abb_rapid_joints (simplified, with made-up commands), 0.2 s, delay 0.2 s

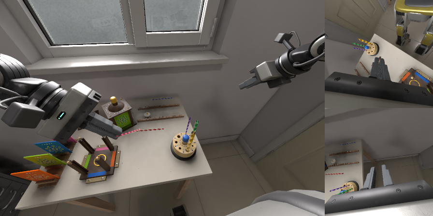R joints 43 111 -36 125 -88 56 27, 390 -421 255, 57 -1 -82, -2 -100 0, 18. L joints 88 55 -76 129 -62 64 83, 301 53 245, -15 -65 -75, -25 76 -61, 3. Torso joints 421. Base. Camera 121 -21 472, 71 -18 -68, -25 -97 0
T_ROB_R: MoveAbsJ [43.1,111.4,-36.4,125.3,-87.7,56.2,27.0], v10, fine, tool0;
T_ROB_R: g_MoveTo 18.2;
T_ROB_L: MoveAbsJ [88.1,55.0,-75.9,128.8,-62.0,64.0,82.8], v10, fine, tool0;
T_ROB_L: g_MoveTo 3.4;
Set_torso [420.6];
Set_base [0.0,0.0,0.0];

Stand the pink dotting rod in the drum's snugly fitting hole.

T_ROB_R: MoveAbsJ [43.2,111.5,-36.5,125.2,-87.6,56.1,26.9], v10, fine, tool0;
T_ROB_L: MoveAbsJ [92.4,39.4,-82.4,125.0,-69.6,56.2,112.4], v400, fine, tool0;
T_ROB_L: g_MoveTo 0.3;
